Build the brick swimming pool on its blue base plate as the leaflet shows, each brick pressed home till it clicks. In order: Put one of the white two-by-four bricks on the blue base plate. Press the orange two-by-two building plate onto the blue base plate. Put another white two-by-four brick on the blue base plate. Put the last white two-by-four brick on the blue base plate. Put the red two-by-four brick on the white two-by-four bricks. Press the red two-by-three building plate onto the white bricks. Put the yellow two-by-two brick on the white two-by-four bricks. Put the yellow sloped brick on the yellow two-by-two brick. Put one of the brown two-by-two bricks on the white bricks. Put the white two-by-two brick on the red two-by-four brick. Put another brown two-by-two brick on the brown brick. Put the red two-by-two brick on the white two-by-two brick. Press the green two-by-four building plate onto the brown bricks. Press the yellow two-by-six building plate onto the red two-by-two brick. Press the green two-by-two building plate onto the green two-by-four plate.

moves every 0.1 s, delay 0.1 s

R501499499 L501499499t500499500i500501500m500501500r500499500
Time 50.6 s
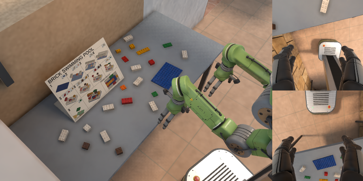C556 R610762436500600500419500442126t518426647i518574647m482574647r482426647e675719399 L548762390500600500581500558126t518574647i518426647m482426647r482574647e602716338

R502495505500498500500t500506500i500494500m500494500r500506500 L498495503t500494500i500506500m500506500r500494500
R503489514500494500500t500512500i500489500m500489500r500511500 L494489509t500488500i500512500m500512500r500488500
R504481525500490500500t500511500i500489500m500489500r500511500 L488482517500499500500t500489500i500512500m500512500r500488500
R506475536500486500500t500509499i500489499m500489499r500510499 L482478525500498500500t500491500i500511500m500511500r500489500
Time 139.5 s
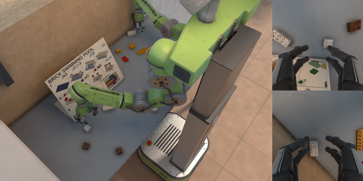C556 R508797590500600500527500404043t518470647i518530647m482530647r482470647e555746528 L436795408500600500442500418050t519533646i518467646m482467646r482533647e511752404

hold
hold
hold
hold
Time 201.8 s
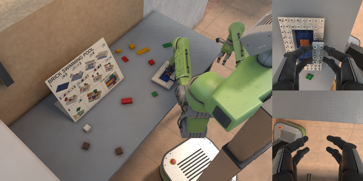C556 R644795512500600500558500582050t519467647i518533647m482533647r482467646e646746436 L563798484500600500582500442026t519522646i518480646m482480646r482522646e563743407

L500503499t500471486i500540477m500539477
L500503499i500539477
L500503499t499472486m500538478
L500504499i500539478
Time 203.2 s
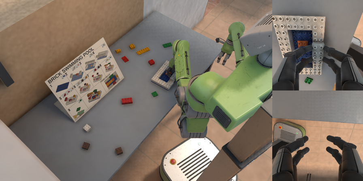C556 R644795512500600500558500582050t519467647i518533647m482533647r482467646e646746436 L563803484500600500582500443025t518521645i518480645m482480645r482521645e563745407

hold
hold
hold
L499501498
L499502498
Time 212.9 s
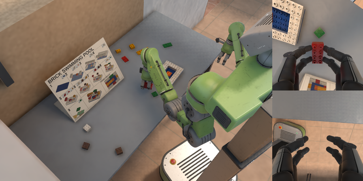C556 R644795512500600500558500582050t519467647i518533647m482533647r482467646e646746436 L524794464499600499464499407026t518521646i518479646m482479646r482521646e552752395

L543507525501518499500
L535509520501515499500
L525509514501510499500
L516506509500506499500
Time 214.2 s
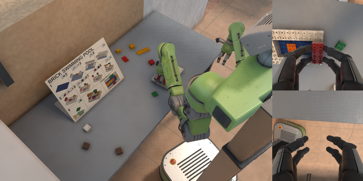C556 R644795512500600500558500582050t519467647i518533647m482533647r482467646e646745436 L542799475500600500442500418025t518520646i518479646m482479646r482521645e556755401

Lt500476489i500534483m500534483
Lr500467484
hold
Lt500477490i500533484m500533484r500468485
hold
L500501499500499500500
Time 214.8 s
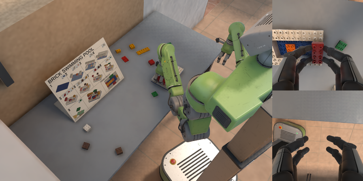C556 R644795512500600500558500582050t519467647i518533647m482533647r482467646e646745436 L542800475500600500442500419025t518520646i518479646m482479646r482520645e556755401

L500502499
L500503499
L500505498
L500509498
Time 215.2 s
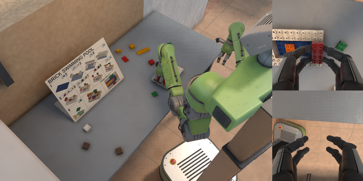C556 R644795512500600500558500582050t519467647i518533647m482533647r482467646e646745436 L542801475500600500442500418025t518520646i518479645m482479646r482520645e556755401

L500513498
L500515497
Lt500476489i500533484m500534484r500467484
Li500534484m500534483r500466483
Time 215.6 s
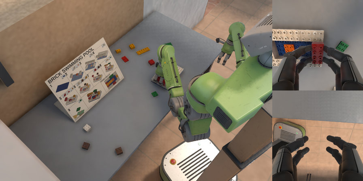C556 R644795512500600500558500582050t519467647i518533647m482533647r482467646e646745436 L542802475500600501442500418025t518520645i518479645m482479645r482520645e556756401

hold
Lt500475488i500535482m500535482r500465482
Lm500536482
Lt500474488i500536482
L500511498t500473487i500537480m500538480r500463480
L500505498i500538480r500462480
L500499498t500479491i500530486m500530486r500470486
L500499498t500493498i500511497m500511497r500489497
Lt500501500i500500501m500500501r500501500
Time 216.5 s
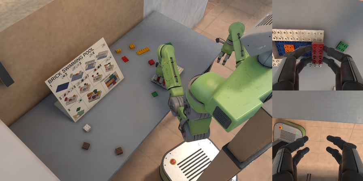C556 R644795513500600500558500582050t519467647i518533647m482533647r482467646e646745436 L542801475500600500442500418025t518520645i518479645m482479645r482520645e556756401

L501499498t500501500i500499500m500499500
Lt500501500i500499500m500499500r500501500
Lt500501499i500498499m500498499r500501499
Lt500502500r500502500
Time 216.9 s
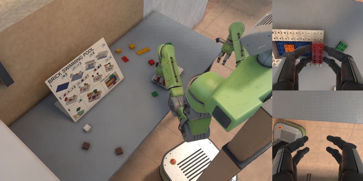C556 R644795512500600500558500582050t519467647i518533647m482533647r482467646e646745436 L542801474500600500442500418031t518524645i518476645m482476645r482524645e557756401

Lm500498500
Lt500501500m500499500r500501500
Lt500502500i500498500m500498500r500502500
Li500498501m500498501r500502501
Lt500502501i500498501m500498501r500502501
Li500498501r500502501
L500498499
L500493499t500501500
L500487499
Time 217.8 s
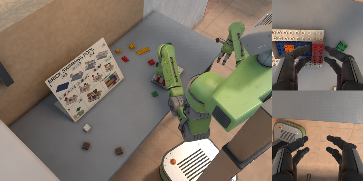C556 R644795512500600500558500582050t519467647i518533647m482533647r482467646e646745436 L542801474500600500442500418038t518527647i518473646m482473646r482527647e557755401

L500483499
L500481499
L500488499
L500496499
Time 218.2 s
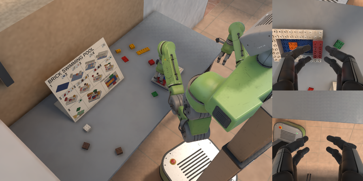C556 R644795512500600500558500582050t519467647i518533647m482533647r482467646e646745436 L542793474500600500442500418039t518528646i518473646m482473646r482527647e556751401

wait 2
Lm500499500r500501500
Lt500507502i500493502m500493502r500507502
Lt500521504i500478504m500478504r500522504
Lt500535503i500463502m500463502r500537502
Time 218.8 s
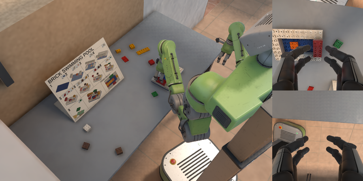C556 R644795512500600500558500582050t519467647i518533647m482533647r482467646e646745436 L542793474500600500442500418045t518531648i518470647m482469648r482531648e556751402

Lt501538498i500461498m500461498r500539498
Li500472496m500472496r500527496
Lt500513497i500486497
hold
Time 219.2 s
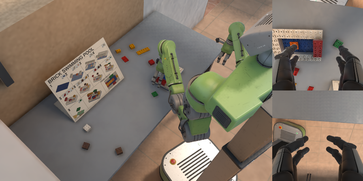C556 R644795512500600500558500582050t519467647i518533647m482533647r482467646e646745436 L542793474500600500442500418126t519571647i518429647m482429647r482571648e556751402

Lr500502499
hold
L498499500t500496500i500503500m500503500r500498500
L491495506500503500500t500490500i500509500m500508500r500492500
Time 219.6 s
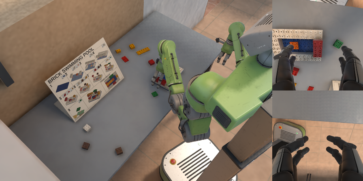C556 R644795512500600500558500582050t519467647i518533647m482533647r482467646e646745436 L542793474500600500442500418126t518574647i518426647m482426647r482574647e556751402

L483492515500506500500t500489500i500512500m500512500r500488500
L472495525501509500500t500490499i500511499m500511499r500489499
L463499533501511500500t500493499i500511499m500511499r500489499
Re500499501 L458504537501513500500t500495500i500511500m500511500r500489500e476495540
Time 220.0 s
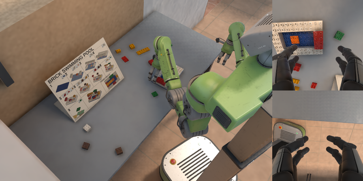C556 R644795512500600500558500582050t519467647i518533647m482533647r482467646e646745436 L532792483500600499434500425105t518561647i518440647m482439647r482561647e550748414

Re500498501 L457509537501513500500t500495500i500512500m500512500r500488500e475494539
L463513532501511501500t500494500i500513499m500513499r500487499
L471514525502509501500t500493500i500512495m500512495r500488495
L480513516502507501500t500492500i500513489m500512489r500488489
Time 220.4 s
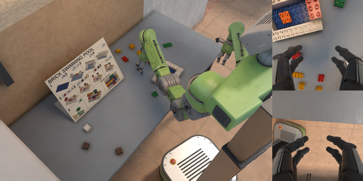C556 R644795513500600500558500582050t519467647i518533647m482533647r482467646e646745436 L516796499501600498422500438084t518554647i518454646m482454646r482546646e540743429

L487510510502504501500t500491500i500513486m500513486r500487486
L494505504t500491496i500510489m500511489r500489489
Lt500491492i500503494m500504494r500496494
L500500499t500491489i500502498m500503498r500497498
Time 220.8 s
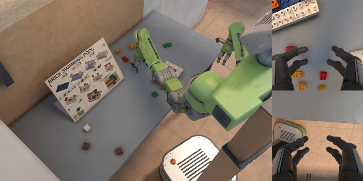C556 R644795512500600500558500582050t519467647i518533647m482533647r482467646e646745436 L511800503501600499419500442057t518543645i518470632m482469632r482531632e538742431

Lt500488487
Lt500487495i500510497m500510497r500490497
Lt500501500i500501500m500501500r500499500 B503501500
Lt500501498m500499500r500501500 B512503500
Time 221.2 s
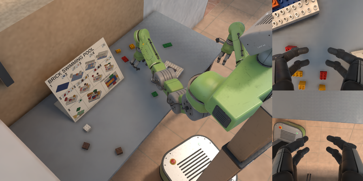C556 R644795512500600500558500582050t519467647i518533647m482533647r482467646e646745436 L511800503500600500419500442038t518528633i518474630m482474630r482525630e538742431

Lt500501496 B524507500
Lt500497497i500499500m500499500r500501500 B534510500
Lt500494499i500512495m500512496r500488496 B542512500
Lt500501500i500499500m500499500r500501500 B547513500
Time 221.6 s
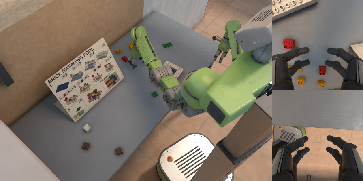C556 R635795520500600500558500582050t519467647i518533647m482533647r482467646e635745446 L502800511500600500419500442042t518530631i518472631m482472630r482528630e527742441

Lt500500499 B546513500
Lt500502500 B541512500
Li500497501 B533510500
B523506500
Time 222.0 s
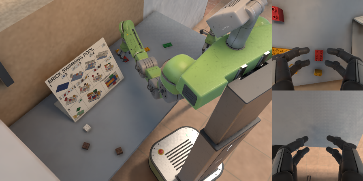C556 R619795534500600500558500582050t519467647i518533647m482533647r482467646e621745458 L486801525501600500419500442042t518529631i518471631m482472630r482528630e514742453

B511503500
hold
hold
hold
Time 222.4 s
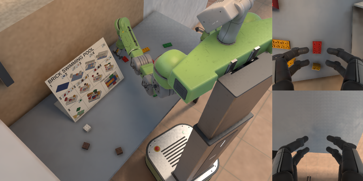C556 R617795537500600500558500582050t519467647i518533647m482533647r482467646e619745460 L483800527500600500419500442042t518529631i518471631m482471630r482529630e511742455

hold
hold
hold
hold
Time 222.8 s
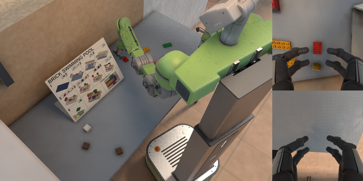C556 R617795537500600500558500582050t519467647i518533647m482533647r482467646e619745461 L483800528500600500419500442042t518529631i518471631m482471630r482529630e511742456

hold
hold
L501509499
L501519500
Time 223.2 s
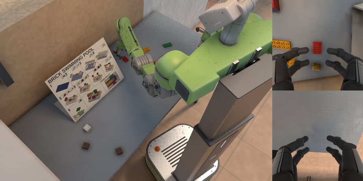C556 R617795537500600500558500582050t519467647i518533647m482533647r482467646e619745460 L484800527500600500419500442042t518529631i518471631m482471630r482529630e511742456

L501520499
L501517499
L500516499
L500514499
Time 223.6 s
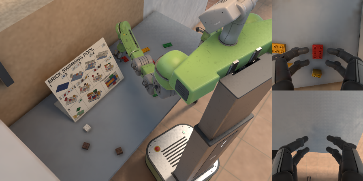C556 R617795537500600500558500582050t519467647i518533647m482533647r482467646e619745460 L484810528501600499419500442042t518529631i518471631m482471630r482529630e511744456

L500511498
L500508498
hold
hold
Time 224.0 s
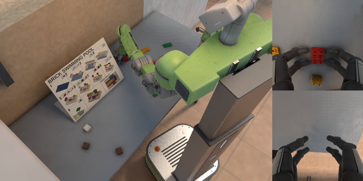C556 R617795537500600500558500582050t519467647i518533647m482533647r482467646e619745460 L484813528500600500419500442042t518529631i518471630m482471630r482529630e511745456

hold
Lt500495500i500502500m500502500r500498500
Lt500493500i500508500m500508500r500492500
Li500510500m500510500r500490500
Li500505501m500504501r500496501
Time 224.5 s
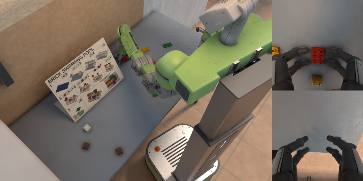C556 R617795537500600500558500582050t519467647i518533647m482533647r482467646e619745461 L484813528500600500419500442033t518524630i518475630m482475630r482525630e511745456

L501502498i500504501m500504501r500496501
Lt500502499i500502499m500502499r500498499
Lt500499498i500507497m500508497r500492497
Lt500495497i500512494m500512494r500487494
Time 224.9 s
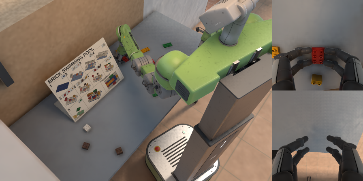C556 R617795537500600500558500582050t519467647i518533647m482533647r482467646e619745461 L484813528500600500419500442029t518524630i518479630m482478630r482522630e511745456

Lt500493497m500512494r500487494
Lt500494498m500511495
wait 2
L500498498
L500493498
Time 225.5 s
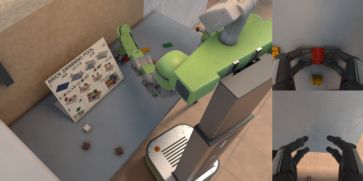C556 R617795537500600500558500582050t519467647i518533647m482533647r482467646e619745461 L484813528500600500418500442026t518523629i518481629m482480629r482522629e511745456

L500487499
L504483497500502500500
L521481488500509500500
L539483478500516500500
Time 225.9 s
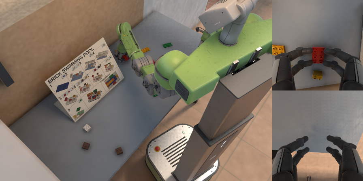C556 R617795537500600500558500582050t519467647i518533647m482533647r482467646e619745460 L488807526500600500415500447026t518523629i518481629m482480629r482522630e514747453

L549486473500521500500
L553488472499523500500r500487494
L554491472499523500500
L554494472499523499500
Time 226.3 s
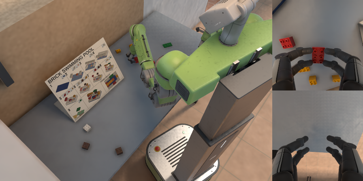C556 R617795537500600500558500582050t519467647i518533647m482533647r482467646e619745461 L510801514499600501403499477026t518523629i518481629m482480629r482522630e526755439

L554497471498523499500
L554498471498523499500e520509475
L554498471499524499500
L554499472499524499500
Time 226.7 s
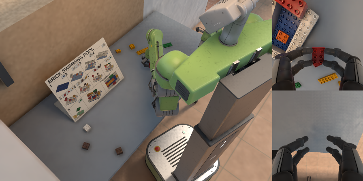C556 R617795537500600500558500582050t519467647i518533647m482533647r482467646e619745461 L534800502499600501401499512026t518523629i518481629m482480629r482522630e535760427

L554501472499523499500
L553504472499522499500
L546506475499520500500
L538507479499517500500
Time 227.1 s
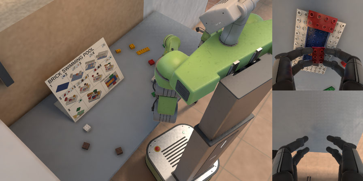C556 R617795537500600500558500582050t519467647i518533647m482533647r482467646e619745461 L556801490499600501410499544026t518523629i518481629m482480629r482522630e541762417

Re500501500 L528507485499512499500e505497490
L518505490499508499500
L509502494
hold
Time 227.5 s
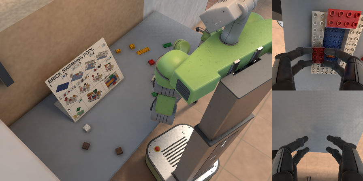C556 R617795537500600500558500582050t519467647i518533647m482533647r482467646e619745461 L564804485499600500417499555026t518523629i518481629m482480629r482522630e542761414

L500499499500500499500
hold
L500500499
L500502499500501500500
